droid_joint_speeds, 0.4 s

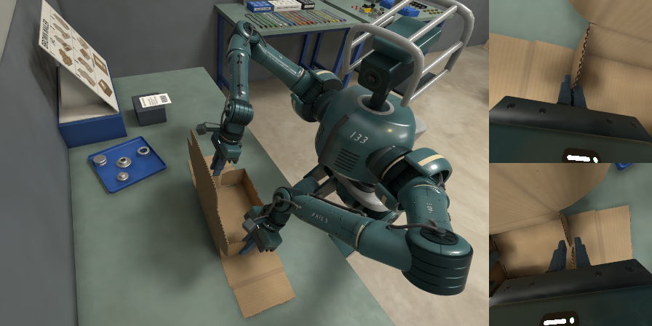R joints 126 32 -120 113 97 -66 78, 462 -119 93, 32 0 -95, -4 -100 -1, 17. L joints 117 35 -125 120 68 -59 89, 472 126 20, 48 -3 -88, -6 -100 1, 2. Torso joints 248. Base. Camera 673 428 717, -35 -61 -71, -90 42 9

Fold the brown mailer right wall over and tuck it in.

[0.09, 0.49, -0.05, 0.06, 0.17, -0.21, -0.45, 1.00, 0.01, 0.00, 0.00, 0.00, 0.01, 0.00, -0.01, 1.00, -0.004, 0.000, 0.000, 0.000]
